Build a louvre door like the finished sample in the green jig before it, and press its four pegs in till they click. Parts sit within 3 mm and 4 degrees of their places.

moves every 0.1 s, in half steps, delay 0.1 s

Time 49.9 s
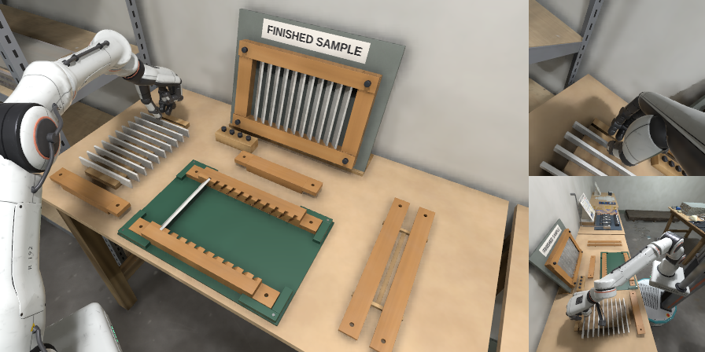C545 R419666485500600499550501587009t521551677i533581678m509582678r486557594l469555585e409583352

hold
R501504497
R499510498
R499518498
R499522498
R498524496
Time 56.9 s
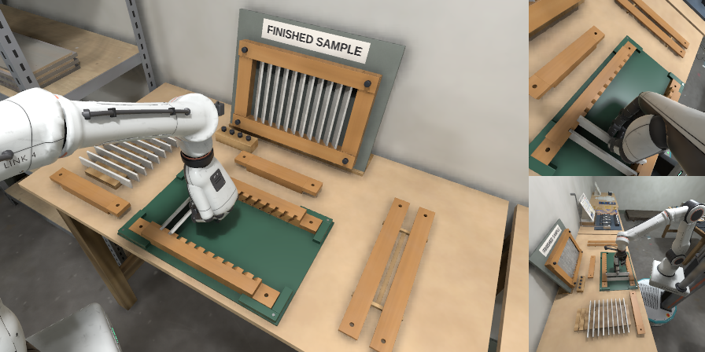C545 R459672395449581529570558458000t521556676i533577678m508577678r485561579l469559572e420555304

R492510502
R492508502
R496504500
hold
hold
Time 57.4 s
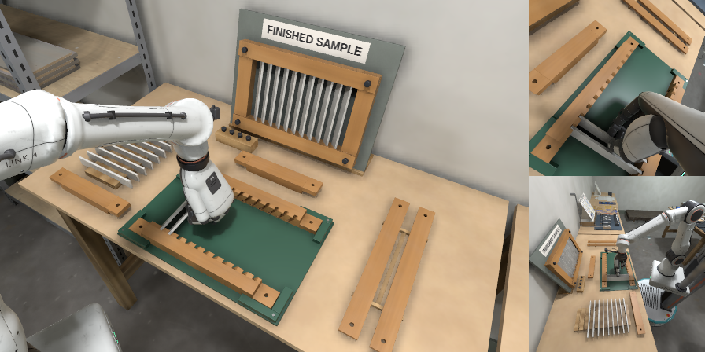C545 R457674396450581529570558458000t521556676i533577678m508577678r485561579l469559572e420555305

Rt502522492i498489496m500489495
Rt501507498i499496499m500496499
Rt500499500i500501500m499500500
Rt500499500i500501500m499501500
Rt500499500i500502500m500502500
Rt500499500i500502500m500502500
Rt500499499m500502499
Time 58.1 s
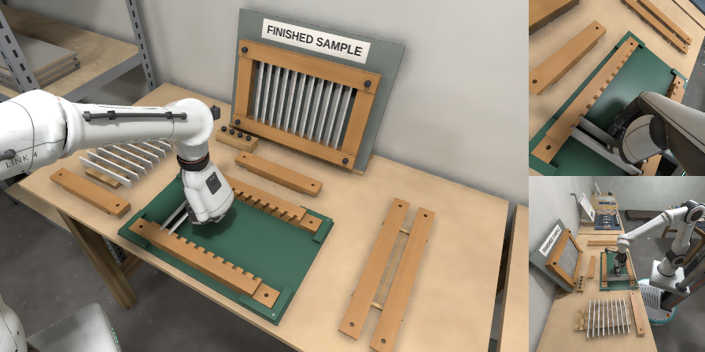C545 R457674396450581529570558458005t521553677i534579678m508579679r485561579l469559572e420555305

hold
Ri500501500r500499502l500499502
Rr500498506l501498505
Rt500500501r501495507l501496506
Rr501498508l501498507
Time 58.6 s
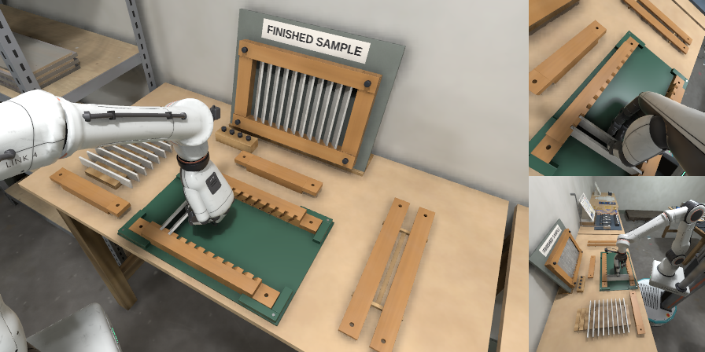C545 R457674396450581529570558458008t521552676i534581678m508581678r486558585l469557577e420555305

Rr500500505
Rr499501505l500501504
R503496496l501500502
R506490495r500500503l501500502
R511478495r500499502l501500502
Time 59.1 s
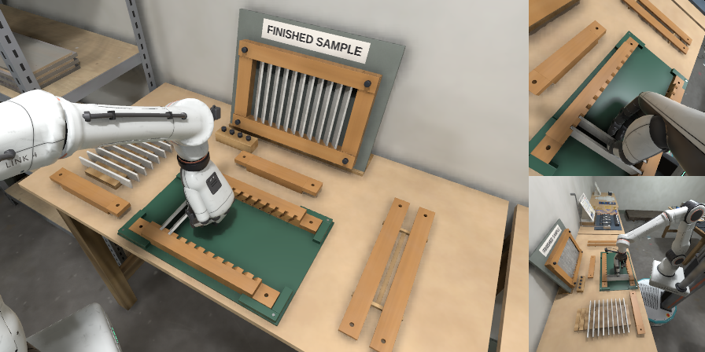C545 R458673395450581529570558458007t521552677i534581678m508581678r486558592l470556583e420555304

R513468495501496497500l500499502
R505464511499488494500
R491468531498480492500
R473478561498468487500
R460488581498458483500
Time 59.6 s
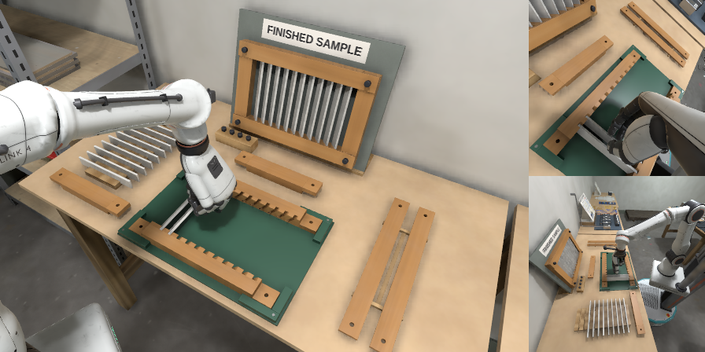C545 R457666401451585521579553469007t521552677i534581678m508581678r486557594l469555585e420555306

R450494595497454481500
R447496594498454483500
R446496597500450482500
R446496597502450481500
R446496597503452480500
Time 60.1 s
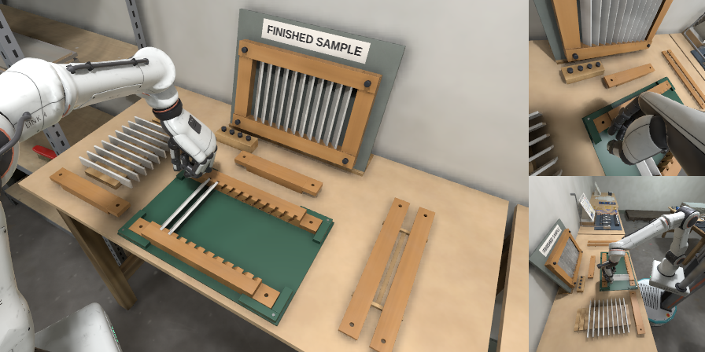C545 R444665427463593497593537508007t521552677i534581678m508581678r486557594l469555585e417561323

R446498593506454481500
R447498590510452484500
R447496590512452485500
R445496591515452486500
R443498592515450486500
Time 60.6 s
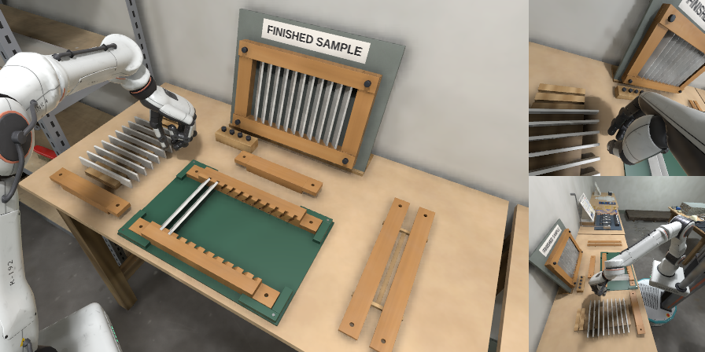C545 R430665452482598490584521551007t521552677i534581678m508581678r486557594l469555585e412569336

R446498588515452486500
R448496587516452487500
R451496581517456489500
R459498570515462490500
R473500548512474492500
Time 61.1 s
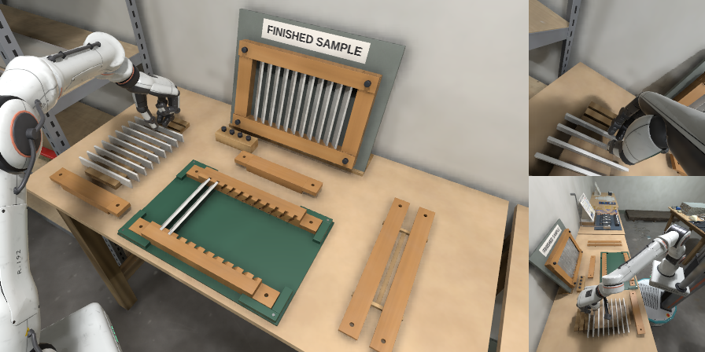C545 R417666475498600496556505583007t521552677i534581678m508581678r486557594l469555585e408576346

R485500528509484495500
R493496513
hold
hold
hold
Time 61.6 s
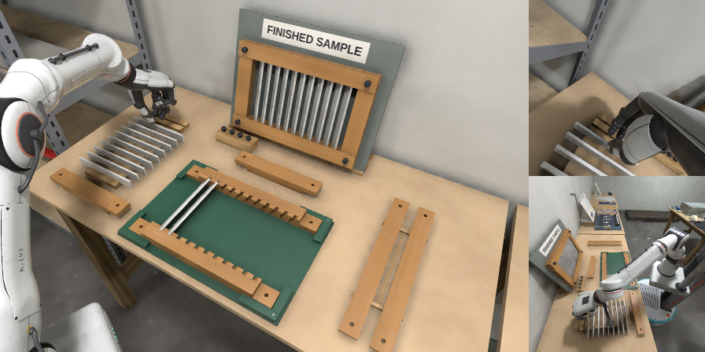C545 R415666479500600499550501587007t521552677i534581678m508581678r486557594l469555585e407578347

hold
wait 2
R501504497
R501512497
R501520497
R501524497
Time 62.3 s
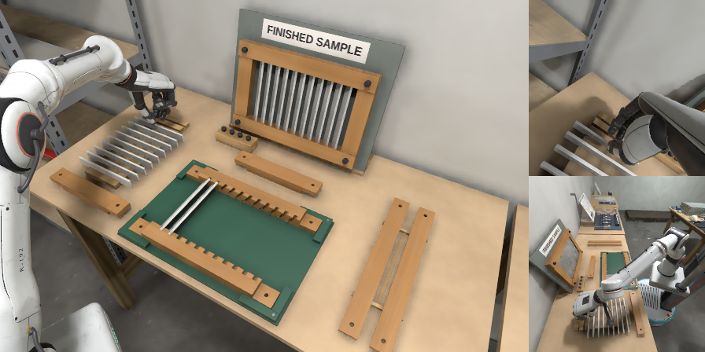C545 R416668479500600499550501587007t521552677i534581678m508581678r486557594l469555585e407578347

R501522497
R499518498500498500500
R499510498
R501506497
hold
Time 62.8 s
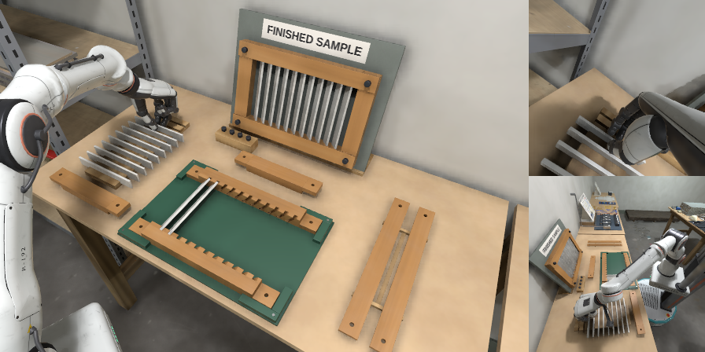C545 R416673479500600499549501587007t521552677i534581678m508581678r486557594l469555585e407579348

hold
R499498498
hold
Rt500504500i500496500m501498501
Rt500506500i500494500m501496501
Rt500506500i500494500m500495500
Rt500501499i500499499m500497499
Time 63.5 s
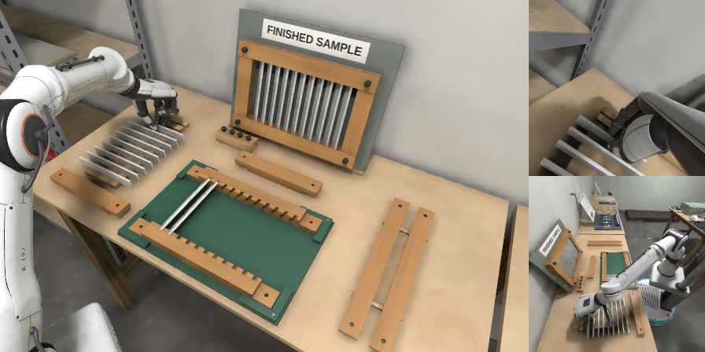C545 R416674479500600499549501587003t521554678i534578679m509579679r486557594l469555585e407579348

Rt501513495i498493497m499495497r500501498l501501498
Rt503525490i497488495m499490494r500500496l501501496
Rt504533487i496484494m499487493r500500496
R501494497r500500496l501501496
R501488497r500500496l501501496
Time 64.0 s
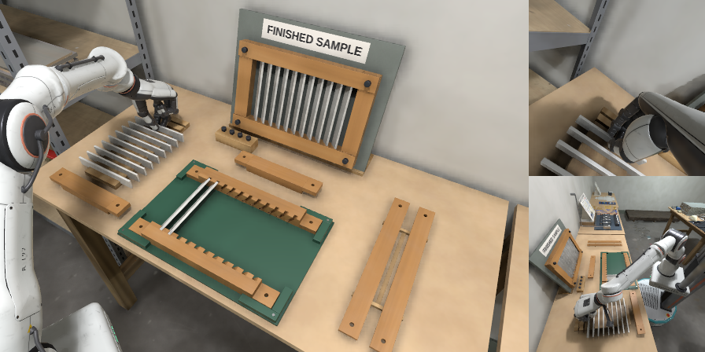C545 R416674479500600499549501587000t521556677i533577678m509577678r486557590l470556581e407579348

R501476497t504530488r500501496
R502464495501502502500r500501496l500501497
R508456485499508503500
R518460469496514505500r500501496l500501497
R533470445493526508500
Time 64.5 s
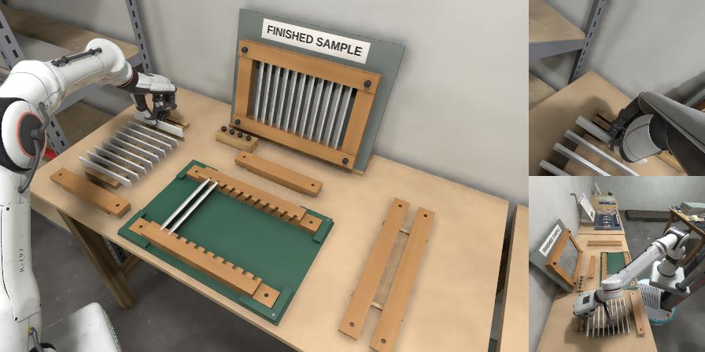C545 R417666477498600499553502585000t521556677i533577678m509577678r486558584l470558576e408576345

R544482428490534512500r500501497l500501497
R553490415487542514500
R558496407485546514500r499502498
R560500402485548514500
R562500401483548515500
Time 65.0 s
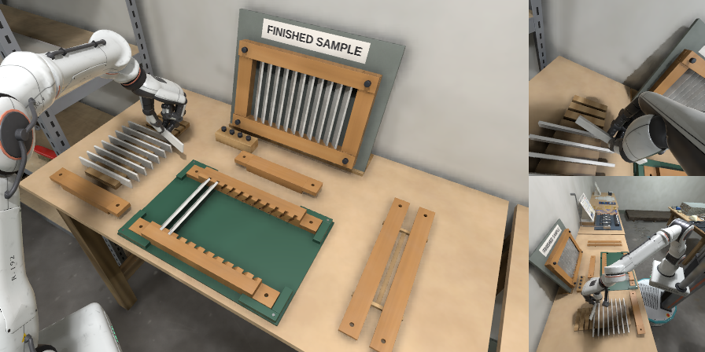C545 R429663456484599493578517560000t521556677i533577678m509577678r486560580l469559573e412567334

R560498402483546515500
R561500399486548516500
R560500398488548517500
R562500397491548518500
R562500397494546519500
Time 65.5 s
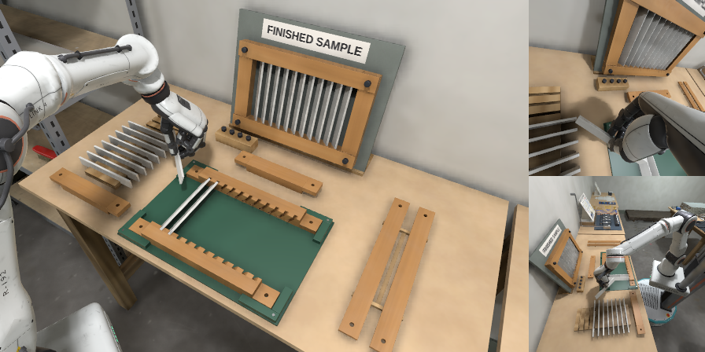C545 R444662430466594495592535518000t521556677i533577678m509577678r486560580l469559572e418561322

R560502398497546520500
R559502396498548519500
R559502396498546519500
R557502397498546519500
R552504404498542519500
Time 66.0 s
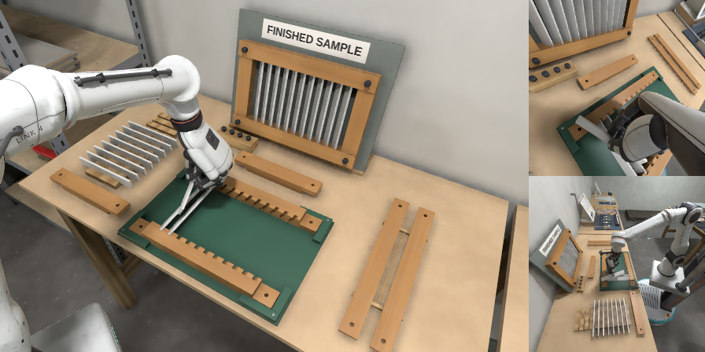C545 R460662404451586514583551479000t521556677i533577678m509577678r486560580l469559572e421555307

R544510419498536514500
R533514441498526510500
R518514464496514506500
R508510485496506502500
R502506495
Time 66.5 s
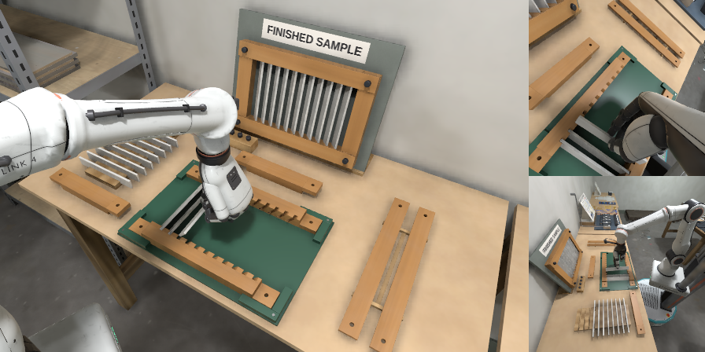C545 R468665389447580527569560460000t521556677i533577678m509577678r486560580l469559572e422554302

hold
R499500498
hold
hold
hold
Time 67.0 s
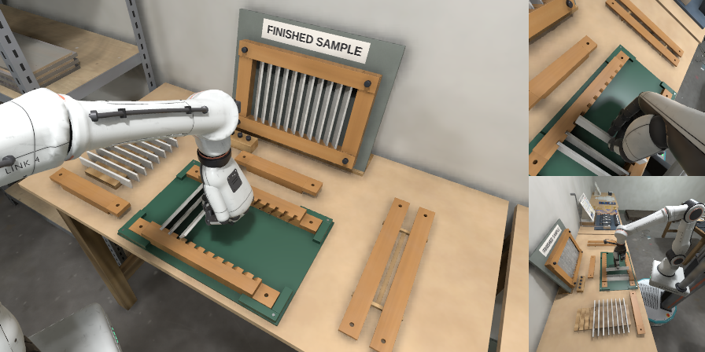C545 R468666389447581527570559459000t521556677i533577678m509577678r486560580l469559572e422554302

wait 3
R499500498
R497502499502500499500
R496504500501502497500
R494506501
R495506503499502498500
R497506504
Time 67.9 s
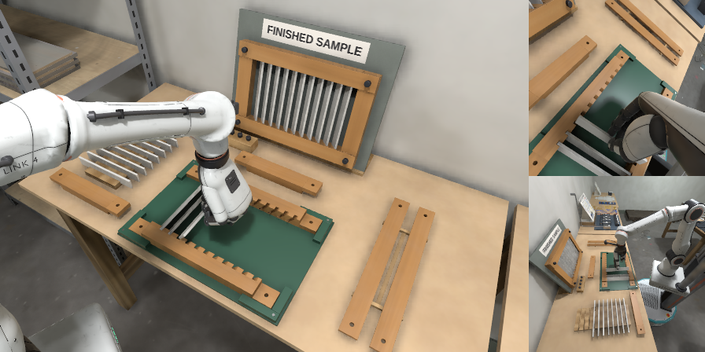C545 R467667389449581527570558458000t521556677i533577678m509577678r486560580l469559572e421554302

R499504503
R499504503
R496504502
R496504500502500499500
R496506500504500498500
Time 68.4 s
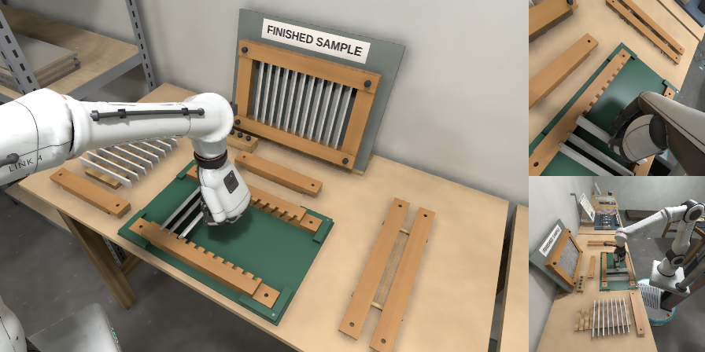C545 R467669391449582527570558458000t521556677i533577678m509577678r486560580l469559572e422555303

R493506499504502498500
R491510500504502498500
R489512501504502498500
R490512503502502499500
R488514504
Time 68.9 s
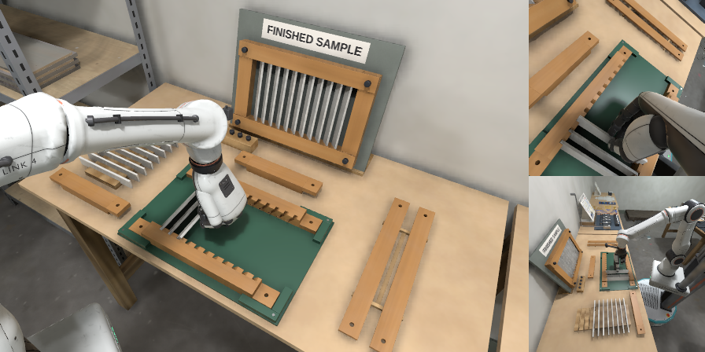C545 R465672392451581530570558459000t521556677i533577678m509577678r486560580l469559572e421554302

R490512503t503530487m499488494r500501499
R492508502
R497504499
hold
hold
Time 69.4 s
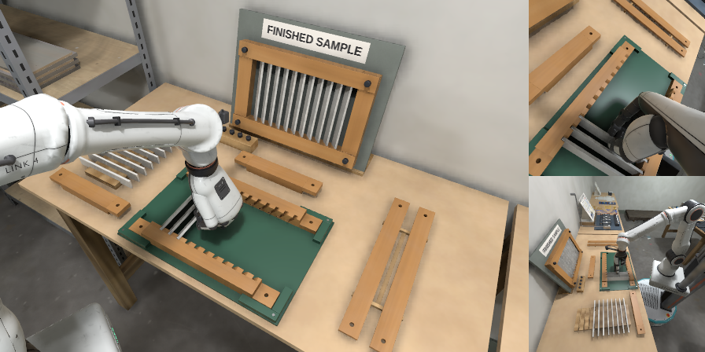C545 R463674393451581530570558458000t521556676i533577678m509577678r486561579l469559572e421554303

Rt501516495i499492497m499494497
Rt500501500i500499500m500499500
Rt500499500i500501500m500501500
Rt500499500i499502500m500502500
Rt500499499i499502499m500502499
Rt500498500i500503500m500503500
R499498498t500499499m500501500
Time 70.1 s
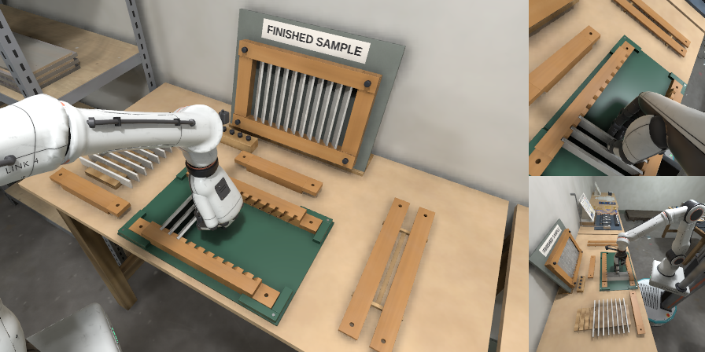C545 R463674392451581530570558458007t520552677i533581678m509581678r486561579l469559572e421554303

hold
Ri500501500r500499501l500499501
Rr500500505l501498505
Rm500501500r500498505l500498504
Rt501500501i500499500r500498509l501498508
Rr500498507l500499505
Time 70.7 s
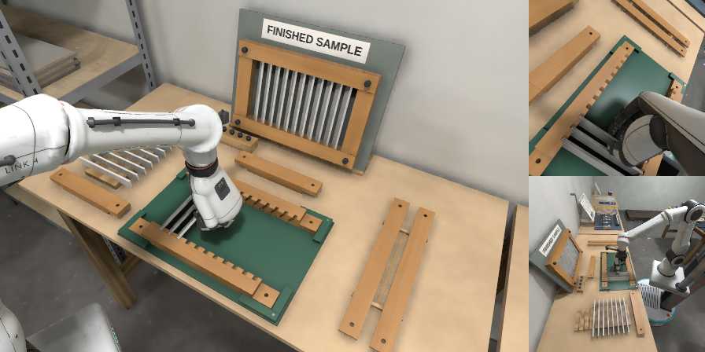C545 R463674392451582530570558458008t521552676i533582678m509581678r486559585l469557577e421554303

R501496497r500500505l501500504
R504494495r500500503l501500502
R508484494r500500503l501500502
R512472492l500500502
R509466500500494496500l500499502
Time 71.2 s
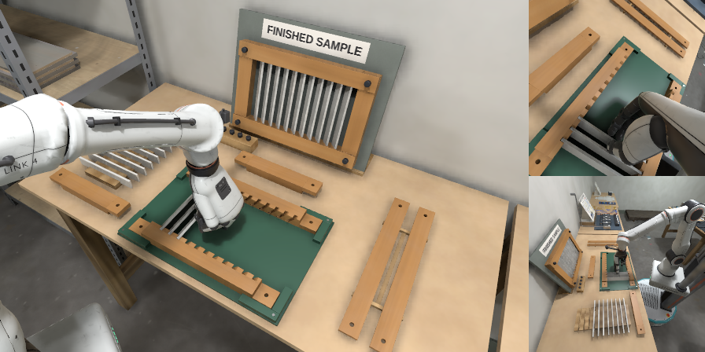C545 R464672392451581531570558458008t521552677i533581678m509581678r486558593l470556583e420554302

R497464517499484494500
R478470545497472490500
R459482570497464486500r500499500
R445492586498456483500
R439496592497452481500
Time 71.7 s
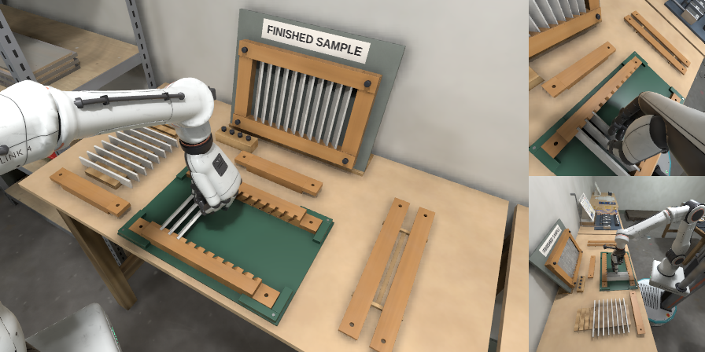C545 R459665402453586518583550475008t521552677i533581678m509582678r486557594l469555585e419555308

R436496595499450480500
R435496596499450480500
R437496593500452482500
R438498590503452483500
R436498591507450483500
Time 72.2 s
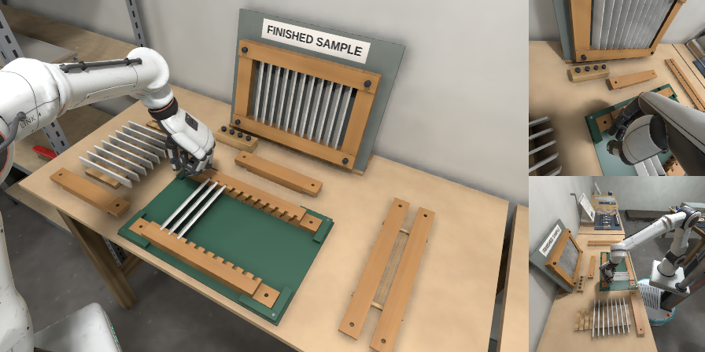C545 R443665427467594495593534515008t521552677i533581678m509582678r486557594l469555585e416561324

R435498589512452483500
R435496589514450484500
R436498586515452486500
R437498588515452486500
R438498585516452487500
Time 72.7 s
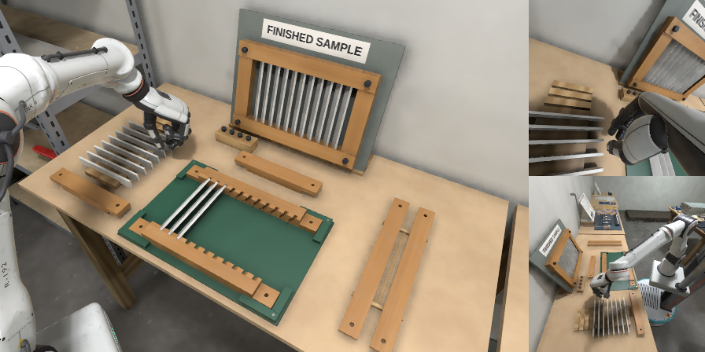C545 R426666451486599491579517559008t521552677i533581678m509582678r486557594l469555585e410567335

R442498579514454488500
R446498575514458488500
R457500558513466491500
R472498537511476495500
R487498518508488498500
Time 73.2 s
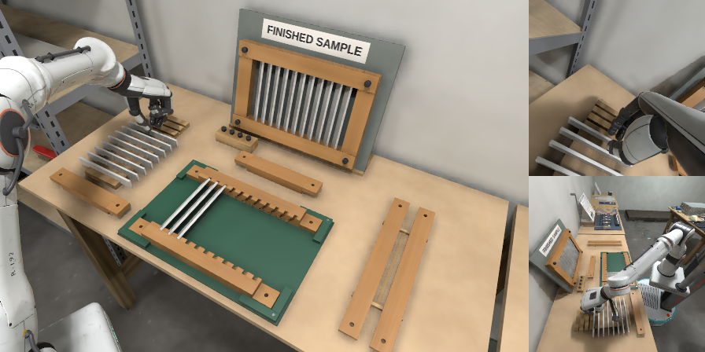C545 R413666471499600497552503585008t521552677i533581678m509582678r486557594l469555585e406573342

hold
R500498500
R502498499
hold
R501498497500500500500
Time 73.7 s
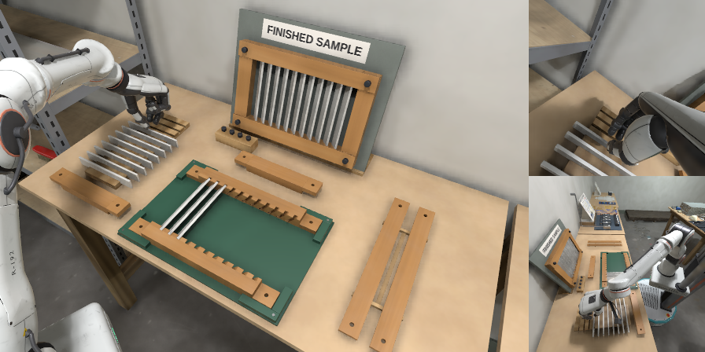C545 R412666473499600500550501587008t521552677i533581678m509582678r486557594l469555585e406573342

hold
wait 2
R501504497
R501510497
R501518497
R501522497
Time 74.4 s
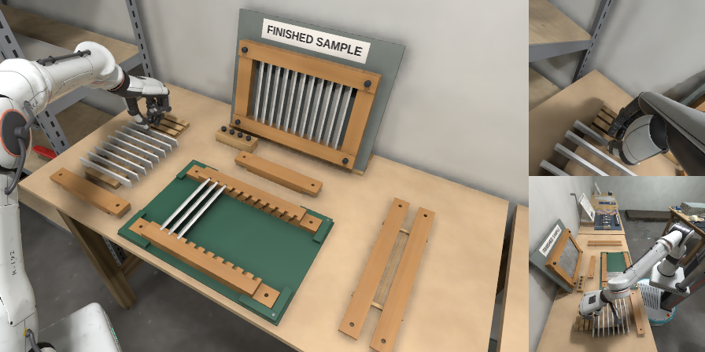C545 R412668473499600499550501587008t521552677i533581678m509582678r486557594l469555585e406573342

R501522497
R499520498
R499512498
R499506498
R501500497500500500500
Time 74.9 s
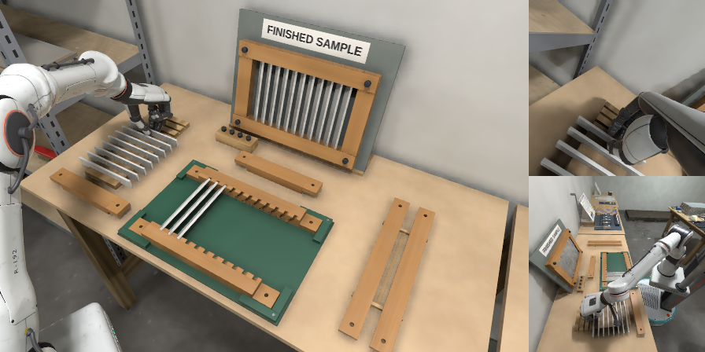C545 R412673473499600499550501587008t521552677i533581678m509582678r486557594l469555585e406575344

hold
hold
hold
Rt500506500i500494500m500496501
hold
Rt500506500i500493499m500495500
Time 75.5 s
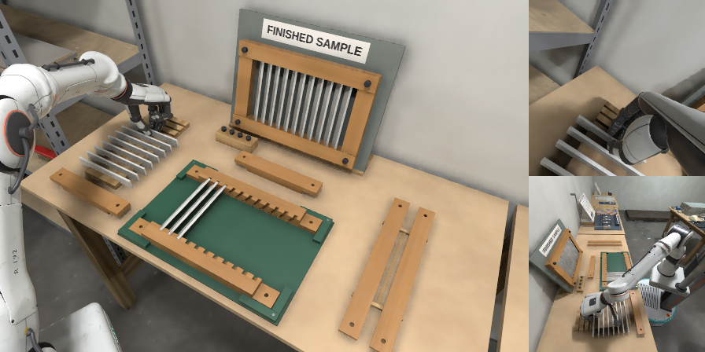C545 R412673473499600499550501587004t521554677i534579679m509580678r486557594l469555585e406575344

Rt500504499i500496499m500498499
Rt501515495i498492497m499494497r500501498l501501498
Rt503526490i497487495m499490495r500500496l501501496
Rt504533486i496483493m499486493r500500496
Rr500500496l501501496
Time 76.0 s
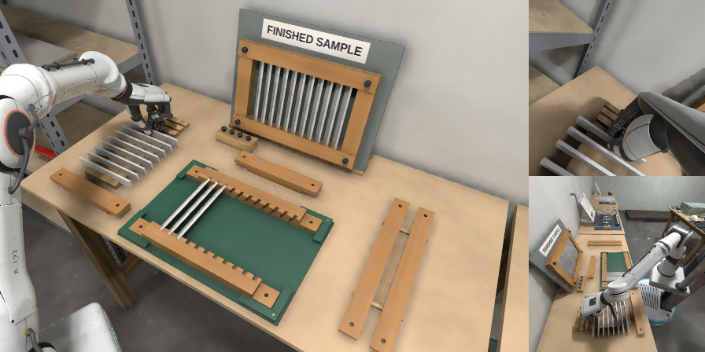C545 R412673473499600499550501587000t521556677i534577679m509578678r486557591l470556582e406575344

R499496498t503531487r500500496l501501496
R499492498r500501496
R499482498r500501496l500501497
R501468497r500501496l500501497
R506460490499504503500
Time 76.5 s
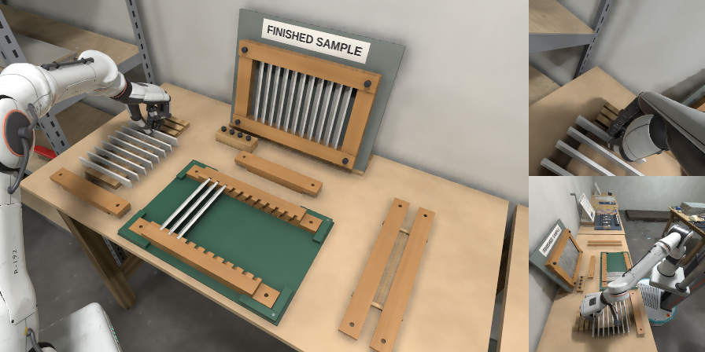C545 R412671473499600499550501587000t521556677i534577679m510577678r486558584l470558576e406574343

R518458478497510504500r499501497l500501497
R533464459494520505500
R547476438489532510500r499502498l500501498
R557490422488540513500
R564496414487544514500
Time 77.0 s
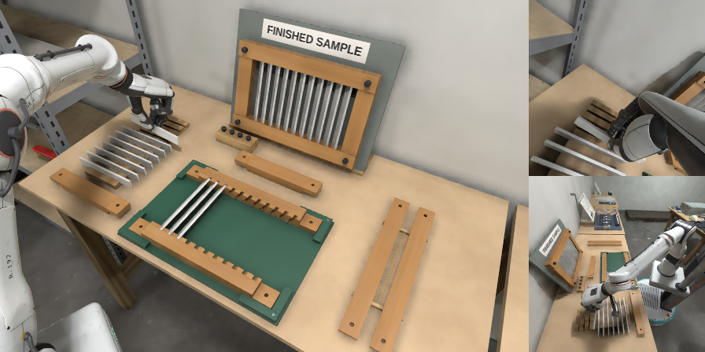C545 R420663463493600495565508576000t521556677i534577679m510578678r486559580l469559573e409568335

R569498406485546514500t504531487r500502499
R571500406485548514500
R570500404485548514500
R568500405486546516500
R570500404488546517500
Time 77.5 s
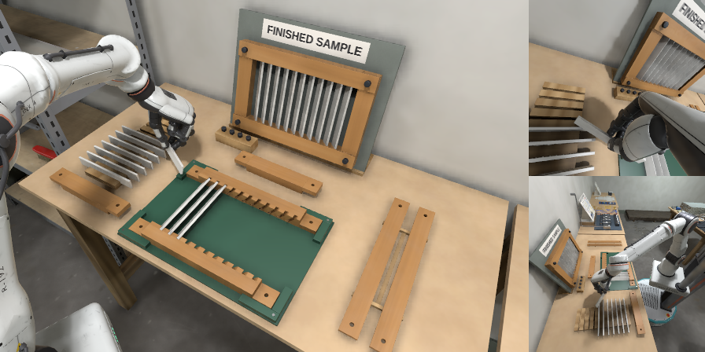C545 R437662438475597492588526540000t521556677i534577679m510578678r486561580l469559572e415562325

R570500404491546518500
R569500402493546517500
R572502398494548519500
R570502399497548520500
R569502398498548519500
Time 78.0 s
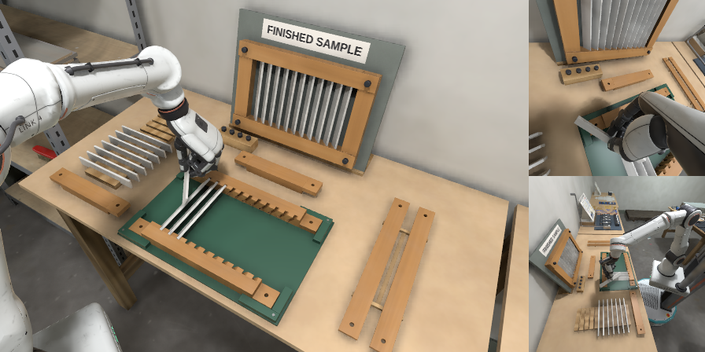C545 R455662413457590503590543498000t521556677i534577679m510578678r486561580l469559572e420557312

R565502399498546519500
R565504402498544519500
R558506415499538516500
R546512432499532512500
R529514456497520508500
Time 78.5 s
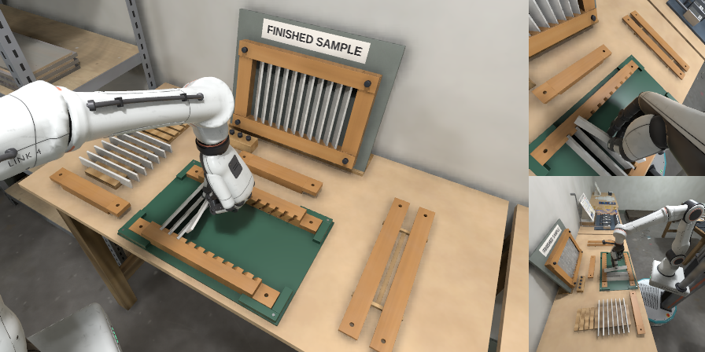C545 R471663390447581524574558466000t521556677i534577679m510578678r486561580l469559572e422554302

R514514475497510504500
R506508490
hold
R501500497497500499500
hold
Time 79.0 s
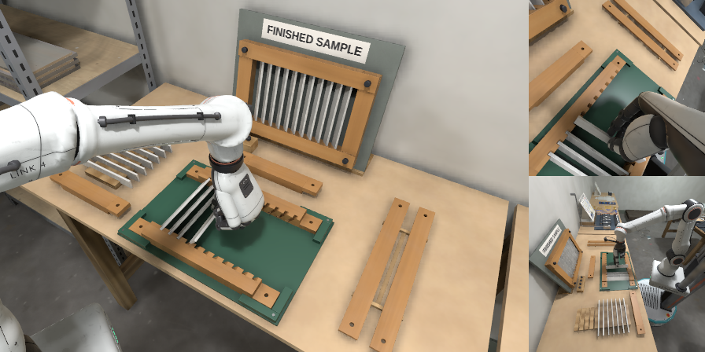C545 R474666386447580527569560460000t521556677i534577679m510578678r486561580l469559572e423554302

hold
hold
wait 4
R497500499500502500500
R497502499
R496502500498502501500
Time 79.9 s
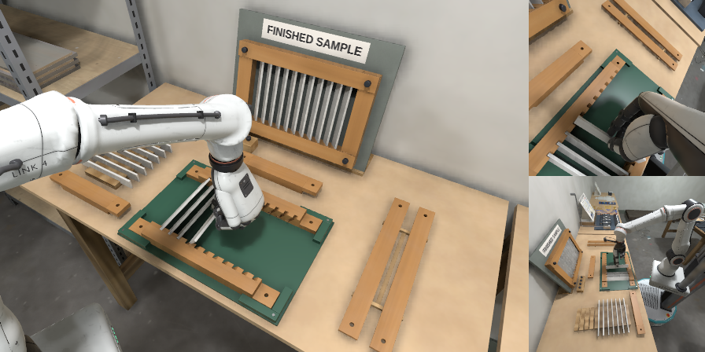C545 R474666386447581527569559459000t521556677i534577679m510578678r486561580l469559572e423554302

R496504500497504499500
R496506500497504499500
R496506500498502501500
R497504504
R497504504
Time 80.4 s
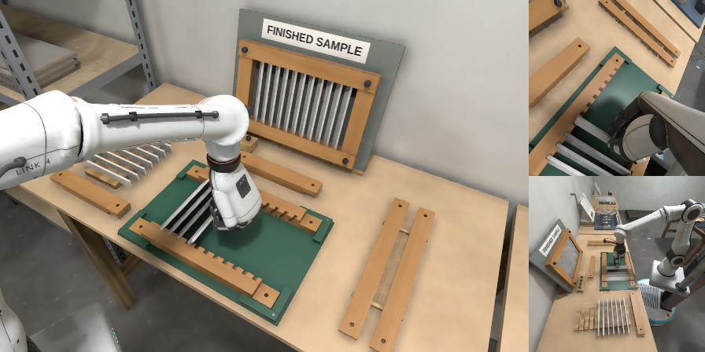C545 R473668386448581526568558456000t521556677i534576679m510578678r486561580l469559572e424555303

R499504503500498500500
R497504499
R495506498502500499500
R493508499504502498500
R491510500505504497500
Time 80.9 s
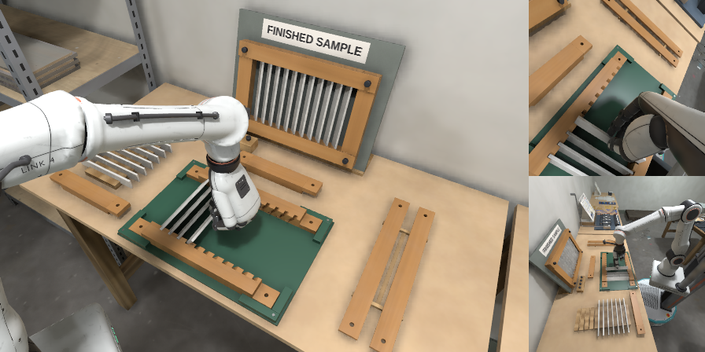C545 R472669387448581527568559456000t521556677i534576679m510577678r486561580l469559572e424555304

R489512501
R487512502502502499500
R488514504
R490512503
R492508502t505531487m498486493
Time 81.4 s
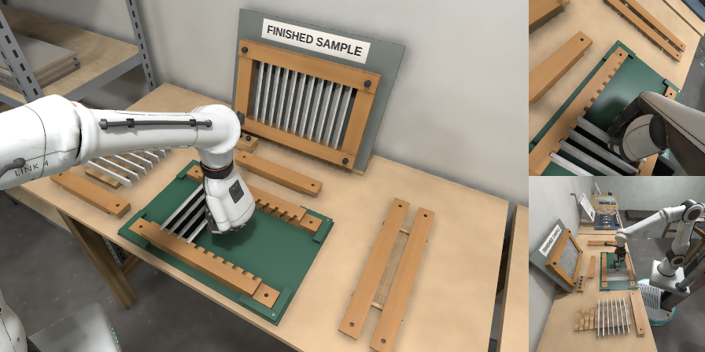C545 R469673388449581529568559456000t521556677i534576679m510577678r486561580l469559572e423555304

R496504500
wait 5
R502500499
hold
hold
R499500498
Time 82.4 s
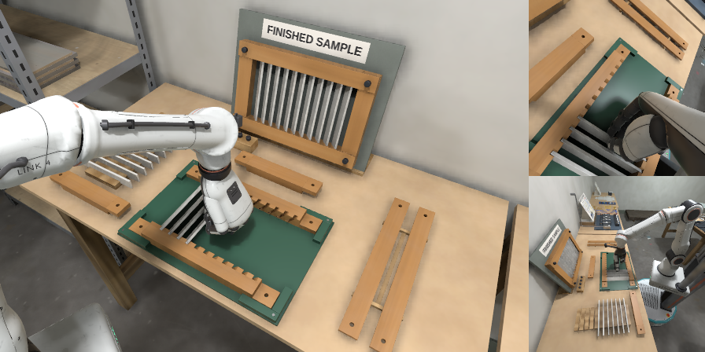C545 R468674389449581529568559456000t521556677i534576679m509578678r486561580l469559572e423555304

hold
Rt503516495i498491497m500493497
Rt500499500i500499500m500499500
Ri500501500m500501500
Rt500499500i500502500m500502500
Rt500499500i500503500m500503500
Rt500498500i500503500m500503500
Rt500497500i500503500
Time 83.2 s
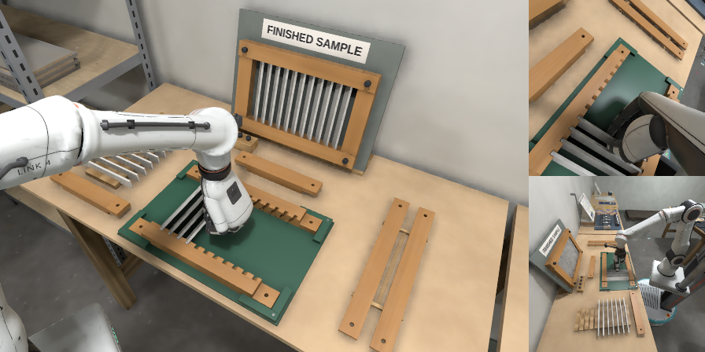C545 R468674389449581529568559456007t521552677i534580679m509581679r486561580l469559572e423555304

Rt500497500
Rt500498499
hold
Ri500501500r500499502l500499502
Rt500501500i499500499m500499499r500500505
